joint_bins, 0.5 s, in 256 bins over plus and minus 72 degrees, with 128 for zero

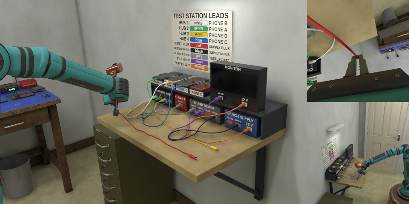R joints -13 9 109 70 48 -100, 759 315 75, 30 78 -54, -93 36 1, 10. Camera 67 -878 535, 59 74 -33, 77 -64 -7

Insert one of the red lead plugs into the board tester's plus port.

125 122 126 121 103 155 0
